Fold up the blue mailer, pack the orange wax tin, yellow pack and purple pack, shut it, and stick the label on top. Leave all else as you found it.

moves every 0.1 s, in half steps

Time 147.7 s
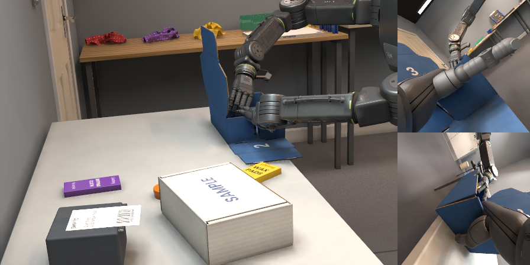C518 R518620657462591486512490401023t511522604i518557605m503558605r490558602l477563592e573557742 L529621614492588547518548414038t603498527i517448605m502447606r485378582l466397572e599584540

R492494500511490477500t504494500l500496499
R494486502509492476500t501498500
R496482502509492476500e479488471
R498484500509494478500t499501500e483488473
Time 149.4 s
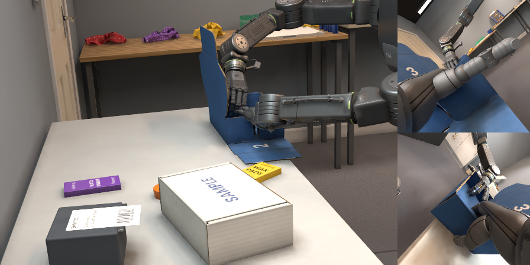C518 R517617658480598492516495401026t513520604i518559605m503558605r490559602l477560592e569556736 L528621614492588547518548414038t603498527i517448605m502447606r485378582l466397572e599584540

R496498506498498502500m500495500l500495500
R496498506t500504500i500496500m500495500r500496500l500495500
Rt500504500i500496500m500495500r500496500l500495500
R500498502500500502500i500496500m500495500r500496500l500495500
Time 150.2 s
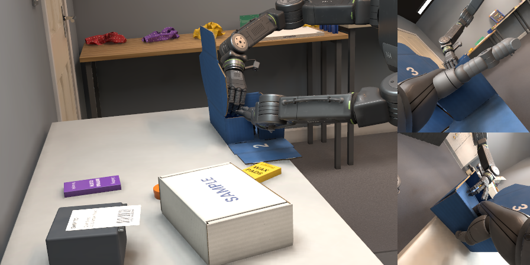C518 R516617659479597491517494402008t513529604i518549605m503550605r490550602l476550592e569557736 L528621614492588547518548414038t603498527i517448605m502447606r485378582l466397572e599584540

R502490502t499500500i500498500r500501500l501499500
R502488500t501515494i499493497m500496498r500498499l500498499
R502486500t503529485i499485493m501491497r500496498
R502486500t506538476i499479489m501489495r500495498l500497499
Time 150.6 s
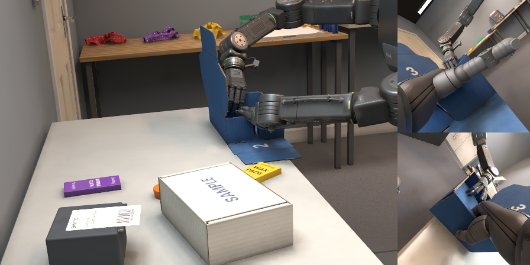C518 R516615659479597491517495402005t513531604i518548605m503549604r490549602l476549592e569556736 L528621614492588547518548414039t603498527i517448605m502446606r485378582l466397572e599584540

Rt506536477
Rt506536477i498479489m500489495r501495498l500496499
hold
R500496500
hold
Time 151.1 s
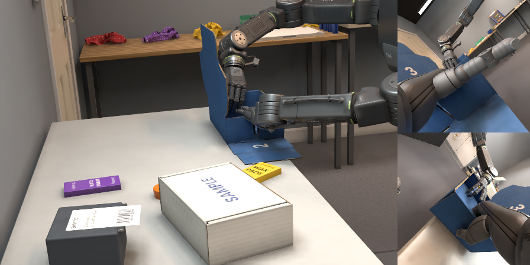C518 R516614659479597491518495402003t513532604i518547605m503548605r490549602l476549592e569556736 L528621614492588548518548414039t603498527i517448605m502446606r485378582l466397572e599584540

hold
hold
R502500500500500500500 L502500500500500500500
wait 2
R502498500
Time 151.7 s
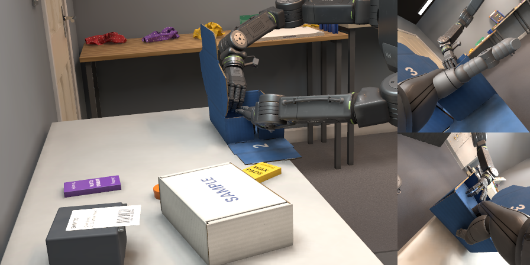C518 R516614659479597491518495402003t513532604i518547605m503548605r490549602l476549592e569556736 L528621614492587548517549414039t603498527i517448605m502446606r485378582l466397572e599584540

hold
hold
R502496500500504500500
R500494500498506500500
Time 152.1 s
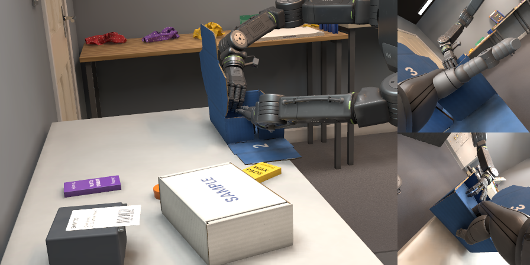C518 R516614659479597491518495402003t513532604i518547605m503548605r490549602l476549592e569555736 L528621614492587548517549414039t603498527i517448605m502446606r485378582l466397572e599584540

hold
hold
R502496500500502500500
hold
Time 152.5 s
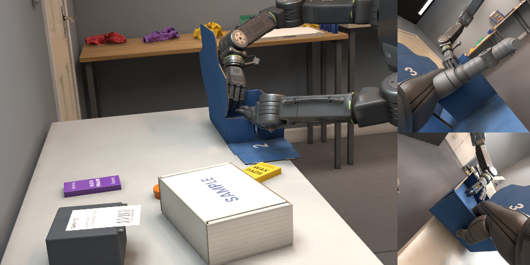C518 R516614659479597491517495402003t513532604i518547605m503548605r490549602l476550592e569555736 L528621614492587548517549414039t603498527i517448605m502446606r485378582l466397572e599584540

hold
hold
R500500502496502506500
R500502502493502512500t505530484i498483492m501491496r500496499
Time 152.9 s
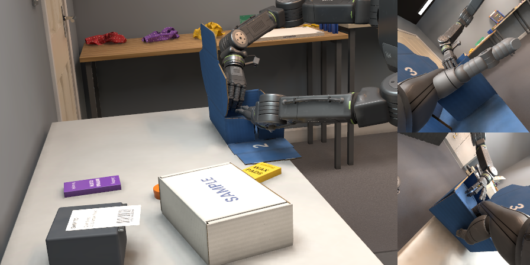C518 R516614659478597491517495402003t513532604i518547605m503548605r490549602l476550592e569555736 L528621614492587548517549414039t603498527i517448605m502446606r485378582l466397572e599584540

R500504502491504518500t504524489i499486494m501493497r500497499
R500506502489504519500t503520491i498489495m501494497
R502506502489504519500t502518493i496491496
R500506502489504519500t501516494i497492497m500495498r500497499l500496499
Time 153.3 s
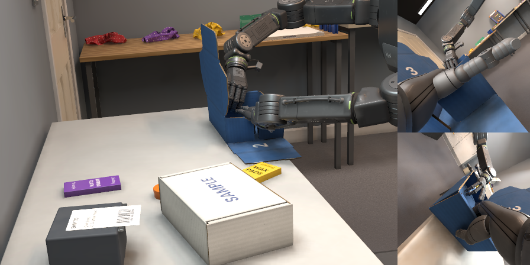C518 R515615659469594487516492402004t513531604i518547605m504548605r490549602l476550592e572557740 L528621614492587548517549414039t603498527i517448605m502446606r485378582l466397572e599584540

R500504502489504521500t502515494i499493497m500496498r500498499
R500504502489504521500t502514495i500494498l501496499 L500500500m500502499
R500506502489502521500i499495498 Lm499502499
R502506502491502520500t502513496m500497499
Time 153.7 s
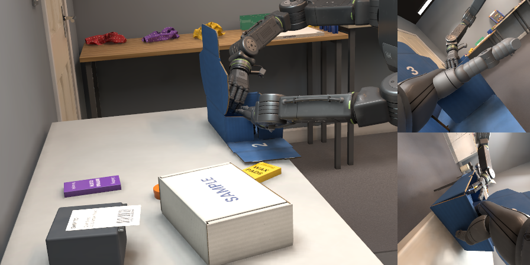C518 R514616659458589482516488402005t513530604i518547605m504548605r489550602l475551592e574559743 L528621614492588548517548414038t603498527i517448605m501448606r485378582l466397572e599584540

R502508500493502514500l502495499
R502512500t502512496i500496498 Lm500501500
R502516498i500496499m500497498
R502518498i500497499
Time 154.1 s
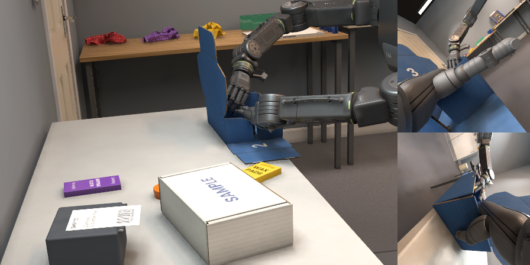C518 R514617659453586480516486402006t512529604i517547604m504548605r489550602l475551593e575560744 L528621614492588548517548414037t603498527i517448605m501449606r485378582l466397572e599584540

R502520498l503495498
R502520496r500499500
R502518494t504512496
R502520492l503497499e493506490
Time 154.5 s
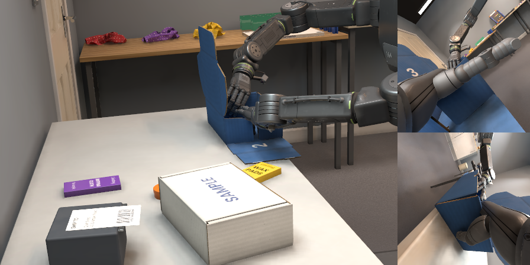C518 R514618659452585480516486402006t511529604i517546604m504548604r489549602l476550592e575561744 L528621614492588548517548414037t603498527i517448605m501449606r485378582l466397572e599584540

R502520492m500499500e493504490
R503522490t503514496i500496499m500498500r500499500l501499500
hold
hold
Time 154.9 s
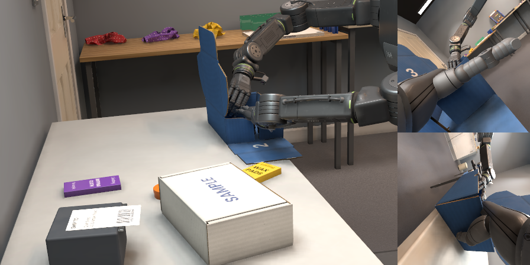C518 R515618658453586480516486402006t510528604i517545604m504547604r489549602l476551592e574560743 L529621614492588548517548414037t603498527i517448605m501449606r485378582l466397572e599584541

Rr500498499
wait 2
R502524494
R502526492
hold
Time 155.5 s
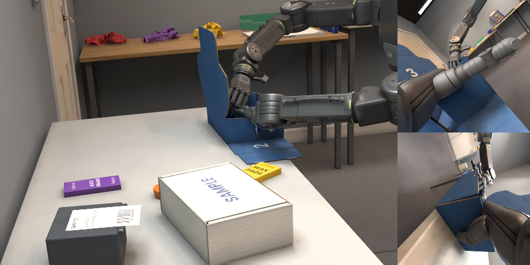C518 R515618658453586480515486402006t509528604i517545604m504547604r489549602l476550592e574560743 L529621614492588548517548414037t603498527i517448605m501449606r485378582l466397572e599584541

hold
hold
R501528490
R501530490
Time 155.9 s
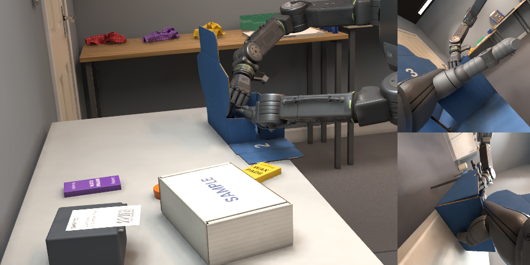C518 R515619657454586480515486402006t509527604i517544604m504547604r489548602l476550592e574560743 L529621614492588548517548414037t603498527i517448605m501449606r485378582l466397572e599584541

hold
Rl501498499
R500530496
hold
Rl500499500
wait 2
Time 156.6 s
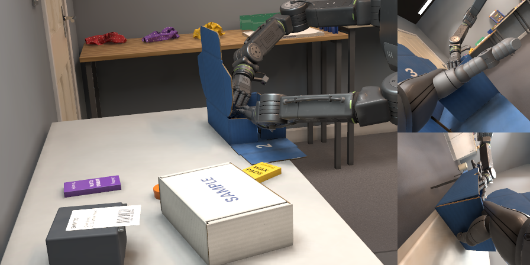C518 R515619657454587481515486402005t509527604i517544604m504547604r489548602l476551592e573560742 L529621614492587548517548414037t603498527i517448605m501449606r485378582l466397572e599584541

R500522496502496496500t503507499i500499500m500499500r500499500l501499500
R498516498507494488500t501500500i500499500m500499500r500499500l501500500
R496510498509492480500t500499500i500501500m500501500r500501500l500501500
R494502498511492479500t501499500i500502500m500502500r500502500l500502500
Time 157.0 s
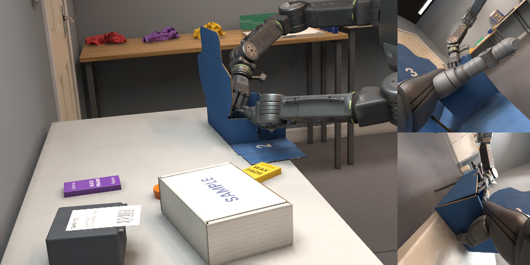C518 R515619657461591483517489402008t508525605i517545604m504547605r489549602l477551592e572561740 L528621614492588548518548414037t603498527i517448605m501449606r485378582l466397572e599584540

R494494500511492477500t501499500i500503500m500504500r500504500l499503500
R496486500511492477500t501498500i500504500m500504500r500504500l500504500
R498480500511492477500t502493499i500511500m500510500r500509500l500509500
R500480500511492477500t503494500i500511501
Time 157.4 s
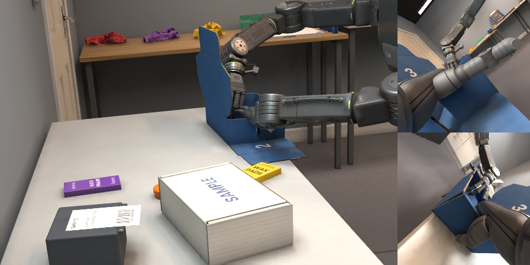C518 R514618657475596488520493402019t509521604i517552604m504554605r489555602l477557592e569560736 L528621614492588548518548414037t603498527i517448605m501449606r485378582l466397572e599584540

R500484500509494482500t503497500m500507501
hold
Ri500502500
hold
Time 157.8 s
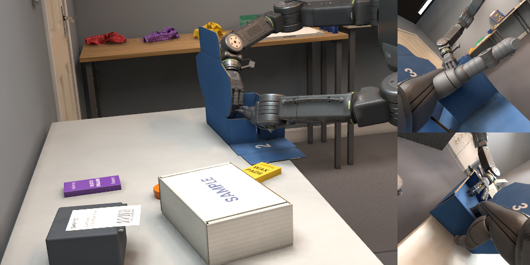C518 R514616657481598490522494403026t512520605i517559605m504559605r489559602l477561592e567559733 L528621614492588548518548414037t603498527i517448605m501449606r485378582l466397572e599584540

Rt501500500
hold
R502502500t501506500i500495500m500495500r500495500l500495500
R500504502500500502500
R500504504m500494500l500495500
R498502506500500504500t500505500i500495500m500494500r501495500l500494500
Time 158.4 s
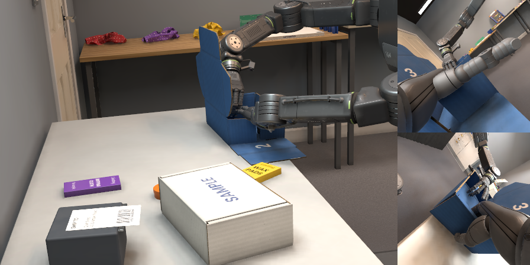C518 R514617657480598490522495403017t513525605i517554605m504554606r489555602l477556592e568559733 L528621614492588548518548414037t603499527i517448605m501449606r485378582l466397572e599584540

Rt500505500i500495500m500494500r500495500l500494500
R500500504t500505500i500495500m500494500l500494500
Rt500505500i500495500m500498500r500495500l500494500
Rt500501500i500495500m500500499r500495500l500494500
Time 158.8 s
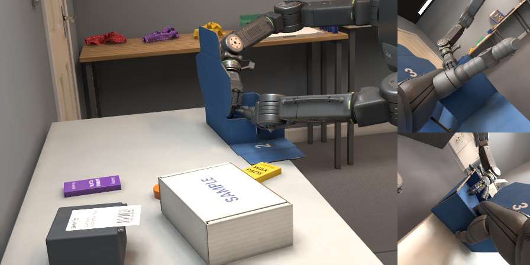C518 R513617658479597490522495403008t513529605i517549605m503549606r489550602l476550592e568559733 L528621614492588548518548414037t603499527i517448605m501449606r485378582l466397572e599584540

R502498500t500500499i500495500r500495500l500499499
R502494500t501510497i500496499m500496499r500499500l501497499e498492496 Le496502504
R502490500t503527489i499490495m500492497r501497499
R502488500t505540478i499483491m500488495r501495498
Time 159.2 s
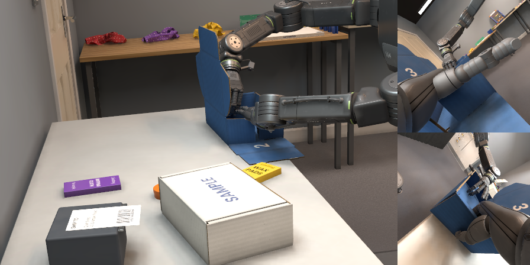C518 R513617658479597490522495403005t513529605i517546605m503547605r489548603l477548592e568558733 L528621614492588548518548414037t603499527i517448605m501449605r485378582l466397572e599584540

R502486500t506541474i499480489m501489494r501494497
R502486500m501488494l501497499
R502488500r501493497
Rt506539475r501494497l500496499
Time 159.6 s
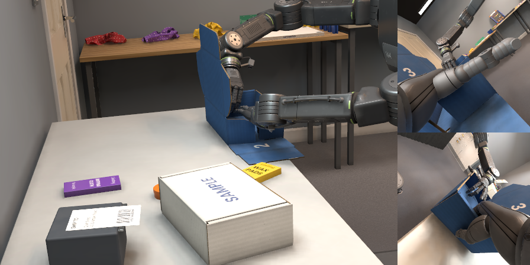C518 R513615658479597490522495403003t513531604i517546605m503547605r489548602l477549592e568557733 L528621614492587548518549414037t603499527i517448605m501449605r485378582l466397572e599584540

hold
R500496500
hold
hold
R502500500496502506500t505534481i499484492m502490495r501495498
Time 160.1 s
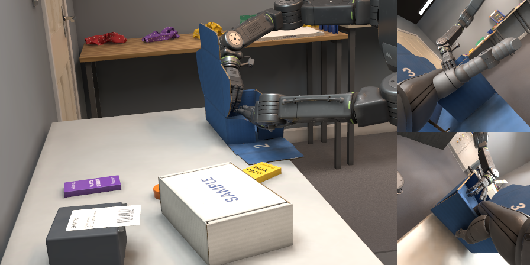C518 R513614658479597490523495403003t513531604i517546605m502547605r489548602l476548592e568557733 L528621614492587548518549414038t603499527i517448605m501449605r485378582l466397572e599584540

R500502502493504512500t503528486i500487494m502492496r500496498
R500504502489504517500t502524489i499490495m502493496r500497499
R500504502489504519500t501522491i496491496m501494497
R500504502487504519500t501519493i497493497
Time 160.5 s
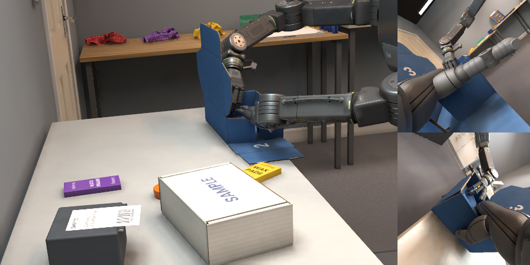C518 R513615658470595486522493403004t513530605i517546605m504547605r489548603l476549593e569558736 L528621614492587548518549414038t603499527i517448605m501448605r485378582l466397572e599584540

R500504502487504519500t501518494i499493498m500495498
R500504502487504519500t501517494i500494498l501496499
R500506502489502519500t501517494i500495498
R500506502489502519500t501516494i500496498l502495499
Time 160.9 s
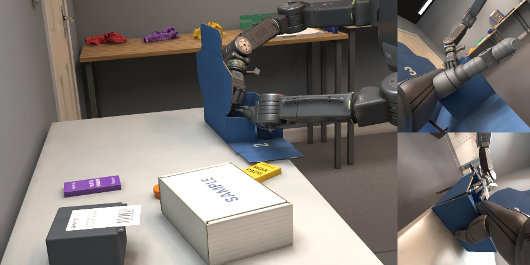C518 R512616658462591481522489403005t513529605i517546605m504547606r489549603l475550593e572561740 L528621614492587548517548414038t603499527i517448605m501448606r485378582l466397572e599584540

R500506502489502519500t501516495
R502508502t501515495 Lm500502500
R502510500m500495498
R502514500498502504500i500497499l503494498
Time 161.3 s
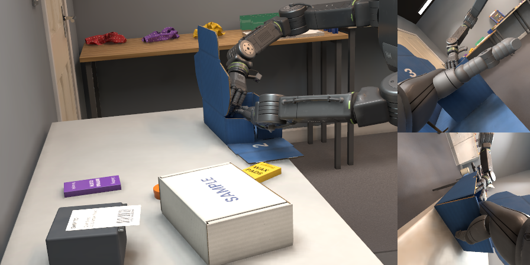C518 R512617658454586478522487403005t513529605i518546605m504547606r489549603l475550593e573563742 L528621614492588548518548414037t603499527i517448605m501449606r485378582l466397572e599584540

R502516498498502502500t501515495 Lm499502499
R504516498
R504518496l503495498e496508494
R502520494e496504494
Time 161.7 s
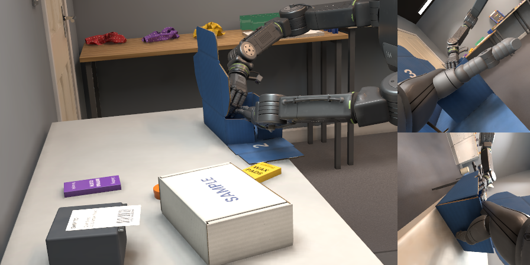C518 R512618658453586478522487403005t511528605i518546605m503547605r489548602l475550593e573563742 L528621614492588548517548414037t603499527i517448605m500451605r485378582l466397572e599584540

R502520494
R504524492i499495498m500497498r501498499l502497499
R505526490 L500500500
hold
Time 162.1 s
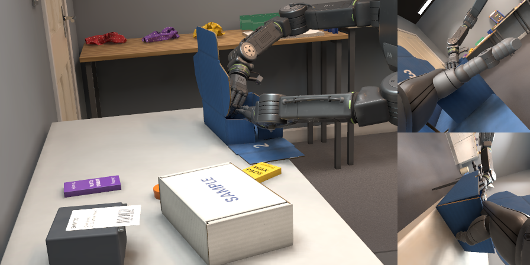C518 R512618657454586478521486403005t510527605i517544604m503546605r490548602l475549592e573563741 L529621614492588548517548414037t603499527i517448605m500451605r485378582l466397572e599584540

hold
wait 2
R502526492
R503528490
Ri500497499
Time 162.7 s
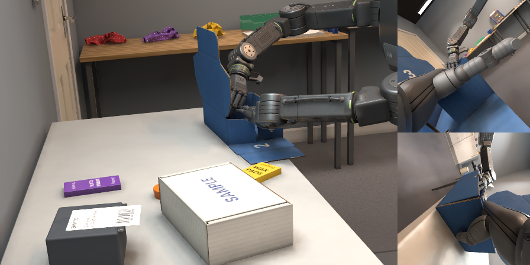C518 R512619657454586478521486403005t509527605i517544604m503546604r490548602l475549592e573563741 L529621614492588548517548414037t603499527i517448605m500451605r485378582l466397572e599584540

hold
R502528494
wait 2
R502530492
R503532490
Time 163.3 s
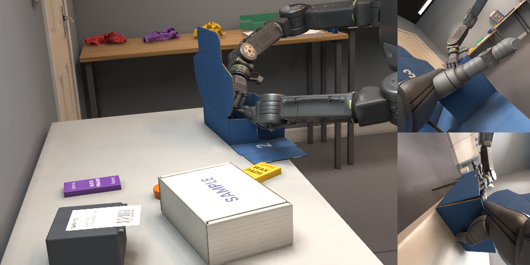C518 R512619656455586478521486403005t509527605i517544604m503546604r490548602l476549592e572563741 L529621614492588548517548414037t603499527i517448605m500451605r485378582l466397572e599584541

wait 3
R500532494
hold
hold
Li500493500m502494500
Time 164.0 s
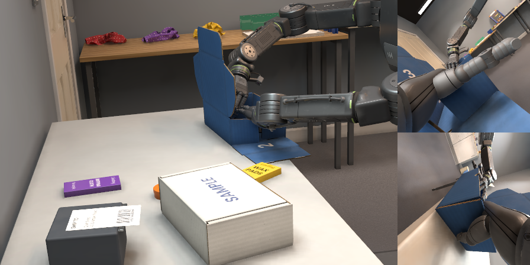C518 R513619656455587478521487403005t508526605i517543604m503545604r490547602l476549592e572563740 L529621614492588548517548414037t603499527i517448605m500451605r485378582l466397572e599584540

Li500489501m502490500
Li500482502m503487502
Li500482501m503482504
Li501482500m502482503
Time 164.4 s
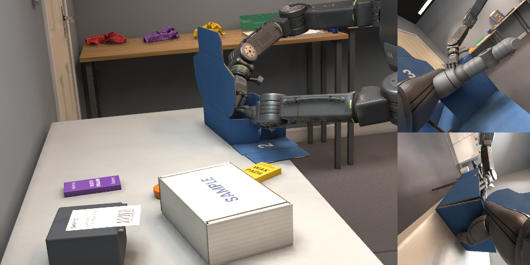C518 R513619656455587478521487403005t508526605i517543604m503545604r490547602l476549592e572563740 L529621614492588548517548414055t603499527i518428607m503434608r485378582l466397572e599584540

Li502482497m501482501
Li502482496m501482499
Li502485496m500482498
Li501486494m500482496
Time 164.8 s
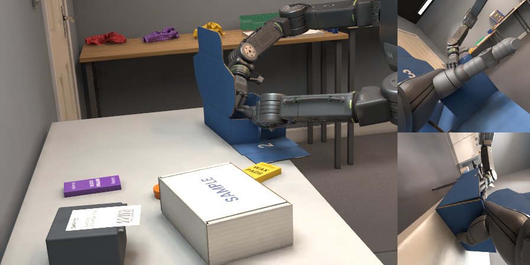C518 R513619656455587478521487403005t508526605i517543604m503545604r490547602l476549592e572563740 L529621614492588548517548414074t603499527i520409603m504414608r485378582l466397572e599584540

Li501490495m500482495
Li501493496m500482493
Li501493496m500483492
Li501493496m500483490
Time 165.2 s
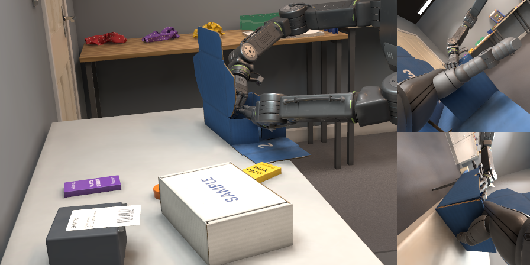C518 R513619656455587478521487403005t508526605i517543604m503545604r490547602l476549592e572563740 L529621614492588548517548414081t603499527i521401600m504390599r485378582l466397572e599584540

Li500493496m500485490
R498526496498496504500t503509498i500499500m500499500r500499500l501499500 Li500493496m500489492
R492514498498494504500t499500500i500499500m500499500r500499500l500500501 Li500494496m500492494
R488502499498492504500t500499500i500501500m500501500r500501500l500501500 Li501494495m500494495
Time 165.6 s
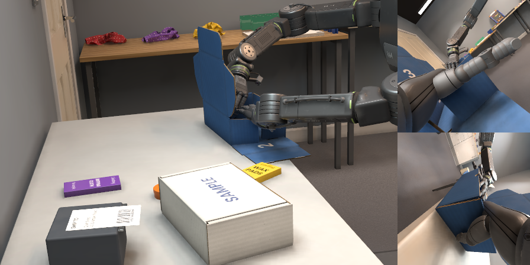C518 R512619656455587478522487403007t508525605i517543604m503545604r490547602l476549593e572563740 L529621614492588548517548414081t603499527i521394595m504375589r485378582l466397572e599584540

R482492501498490504500t500499500i500502500m500502500r500502500l500502500 Li501494495m500495496
R482480501500490500500t500499500i500503500m500503500r500504500l500503499 Li501494495m500497497
R488472501502492496500t500498499i500503500m500504500r500504500l500504500 Li501494495
R496462498507494488500t502494499i500510500m500510500r500509500l501508500 L504490502i500494495
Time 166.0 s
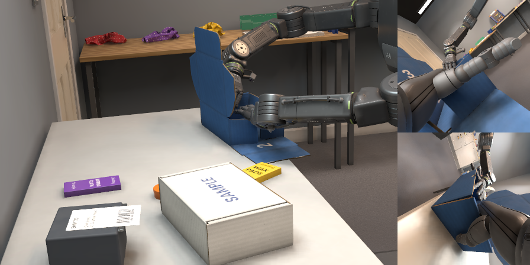C518 R509616656457587476527487405012t508523605i517546604m503549604r490551602l476553592e571564739 L528621614492588548518548414081t603499527i522388591m504372586r485378582l466397572e599584540

R502456498511496483500t503490499i500516501m500514500r500509500l500510500 L504472502i500494495
R502442496518496471500t503486500i500520501m500517501r500513500l500514500e476454463 L516450499i500494494
R504422494522496457500t503489500i500516501m500514501r500514500l500514499 L543430490i501495494
R509410484521496449500l501511499 L570430472498494500500i501495494
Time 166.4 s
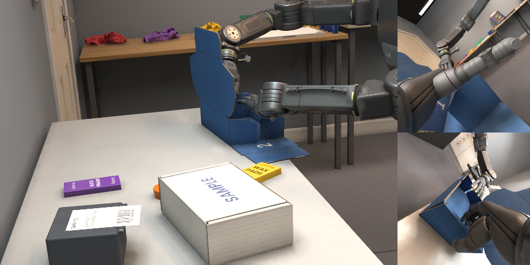C518 R510606656474595484527491404045t512510605i517567605m503567605r490566602l476568592e568558734 L532613613492588548518548414081t603499527i522383586m504371586r485378582l466397572e600581537

R516410469515500447500t501498500m500505500e466448422 L589448448496484498500i501495494
R521430439504510454500m500502500e470462424 L598470429492474496500
R525458403494520464500i500501500 L602488417490466493500e624444422
R528504389489522475500 L603498411488460493500e634438433
